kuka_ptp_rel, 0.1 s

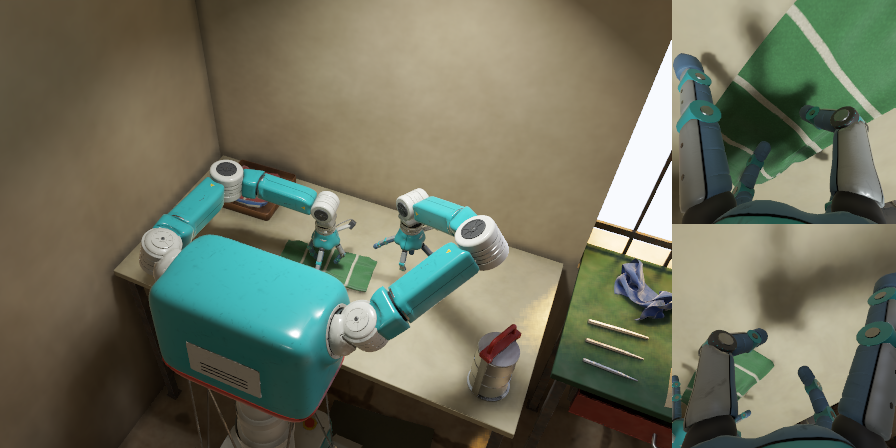R joints 119 66 -114 112 -68 65 57, 441 -249 134, 1 -1 -100, -100 0 -1, 50, tips 0 -32 123, 96 0 108, 0 32 123, -96 0 108. L joints 90 24 -80 90 -92 82 0, 430 1 35, 0 0 -100, 10 -99 0, 48, tips 0 31 123, 93 0 112, 0 -31 123, -96 0 109. Torso joints 334. Base. Camera -716 -554 1460, 64 29 -71, 41 -91 0

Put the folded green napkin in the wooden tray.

R: GRIP(49.4)
L: PTP_REL {A1 -0.46, A2 -0.21, A3 -0.35, A4 -0.20, A5 -0.36, A6 -0.34, A7 0.45}
L: GRIP(47.7)
